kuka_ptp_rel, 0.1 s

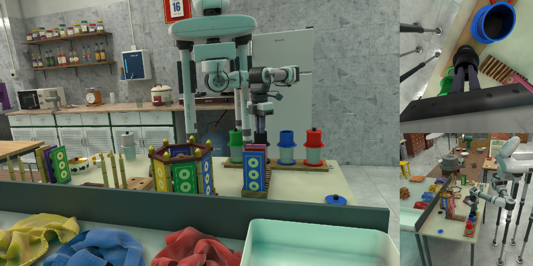R joints -99 89 86 140 87 93 23, 514 153 145, 0 0 -100, 90 45 0, 11. Torso joints 647. Base. Camera 1581 -62 416, -97 -3 -24, -1 100 -8

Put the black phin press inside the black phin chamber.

GRIP(25.9)
